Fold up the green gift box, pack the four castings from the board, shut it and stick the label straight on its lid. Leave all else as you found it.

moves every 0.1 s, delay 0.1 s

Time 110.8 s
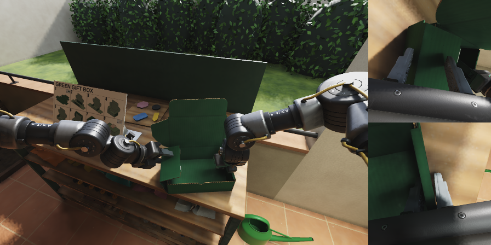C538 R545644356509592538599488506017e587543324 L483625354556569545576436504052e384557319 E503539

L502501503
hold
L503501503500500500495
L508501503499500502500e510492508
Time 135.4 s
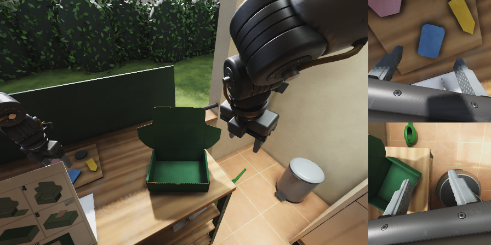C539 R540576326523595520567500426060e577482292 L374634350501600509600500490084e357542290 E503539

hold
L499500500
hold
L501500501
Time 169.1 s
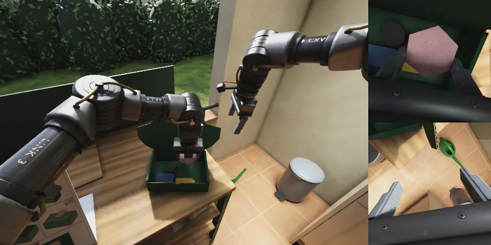C539 R549598373491599507501493600095e585513315 L504641361500598518600500498072e451550332 E503539

L499543500
L500528499
L500513499500500500514
L501504500500500500511
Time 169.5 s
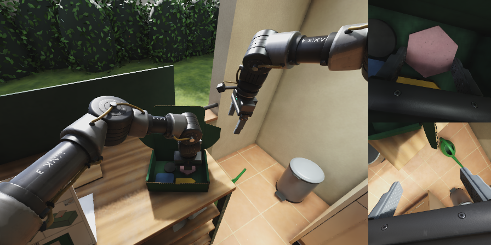C539 R549599373491599507501493600095e586513314 L504658361500598518600500498072e453562331 E503539

hold
L500500500
hold
hold
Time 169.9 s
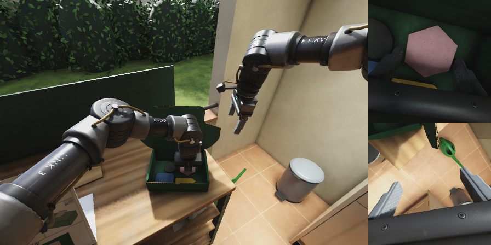C539 R549598373491599507501493600095e586513315 L504659361500598518600500498083e453563331 E503539

L499487500
L500465500
L499448500e492462503
L495443498e488458502
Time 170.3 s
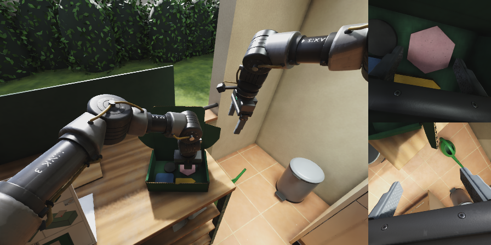C539 R549599373491599507501493600095e586513314 L504653361500598519600500498083e452559331 E503539

L488451498500503501527e483464501
L482464497499510501500e477470500
L474476497499516501500e469477500
L468484497499519502500e464484500
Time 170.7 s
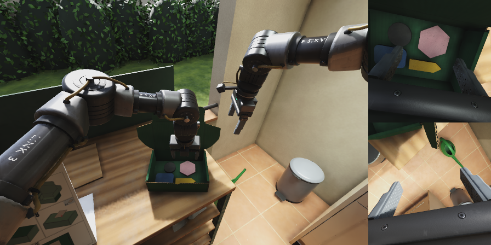C539 R549598373491599507501493600095e585513315 L500633361501598519600501492091e445543332 E503539

L465489496499520502500e461487499
L464491495499520502500
L464491495500520502500
L464490495500520502500
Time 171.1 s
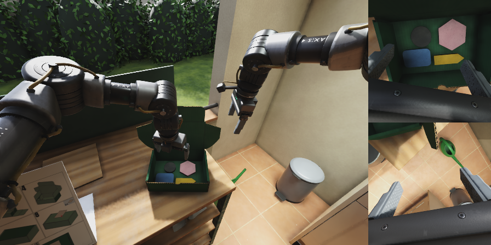C539 R549598373491599507501493600095e586513315 L486627359504598517594503465110e430537331 E503539

L464490495499519501500
L463490495499519501500
L463490495499519502500
L463490495500520502500
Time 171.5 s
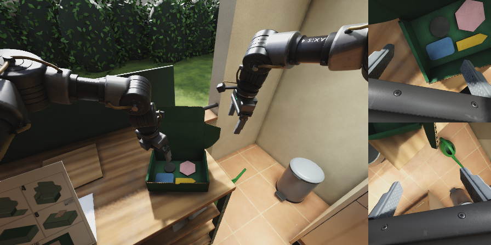C539 R549598373491599507501493600095e586513315 L471623357506599516580504440110e413533328 E503539

L465489497500520502500
L467488500499520502500
L471486505499520502485e478487487
L475483511500520502500
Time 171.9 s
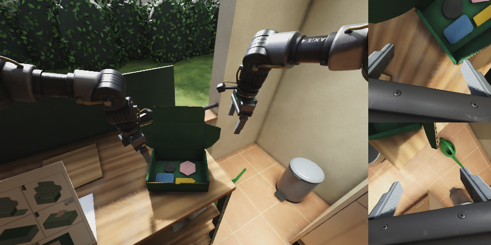C539 R549598373491599507501493600095e586513315 L457619356508599513559506419110e399530323 E503539

L479479516500519502500
L482478520499519502500
L483476523499520502500
L484476525500520502500
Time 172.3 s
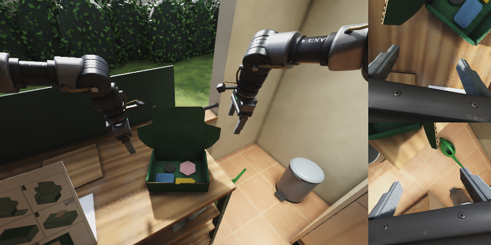C539 R549598373491599507501493600095e586513315 L447611362509599510534507406095e395524319 E503539

L485477525500519502500
L485476524500519502500
L488481519500516501500
L494489510
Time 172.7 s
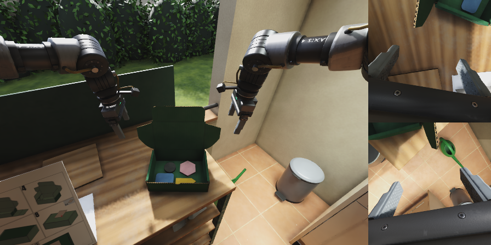C539 R549599373491599507501493600095e586513315 L441601372509599507506507400095e399518318 E503539

hold
hold
hold
hold
R479507500 L521507500
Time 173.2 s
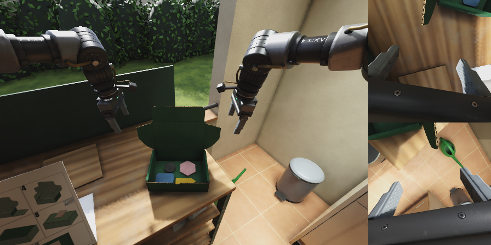C539 R549598373491599507501493600095e586513315 L439598375509599507499507400095e400517319 E503539

R459516501 L540517501
R462533503 L538533502500501501500
R478544504 L522543504
R492532503 L508532503
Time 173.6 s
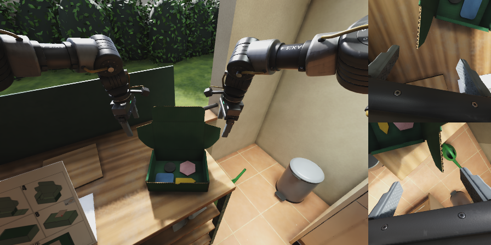C539 R537605374491599507501493600095e577518319 L451605375509599507498507400095e408521323 E503539

R498513501 L503513500
hold
R500498497501500500460 L499498497501500500460
R500499499500500500460 L499499499500500500460
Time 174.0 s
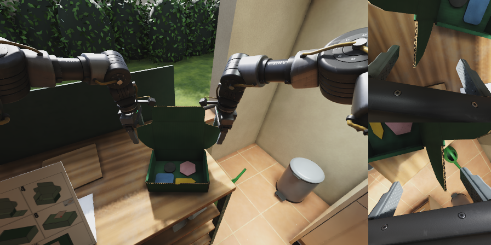C539 R535614374491599507501493600095e576524320 L453614376509599507498507400095e409526325 E503539

R500500501500500500460 L500500501500500500460
R500501501500500500460 L500501502500500500460
R500500500500500500460 L500500500500500500460
R500499499500500500460 L500499499500500500460
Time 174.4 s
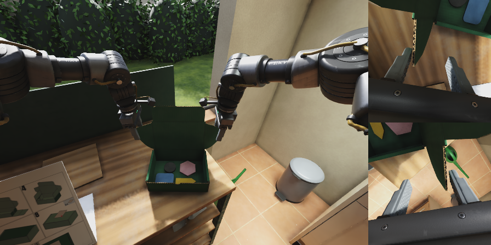C539 R535614374491599507501493600055e576524320 L453614376509599507498507400050e409526325 E503539

R500499499500500500460 L500499499500500500464
R500499499500500500465
R500500500
hold
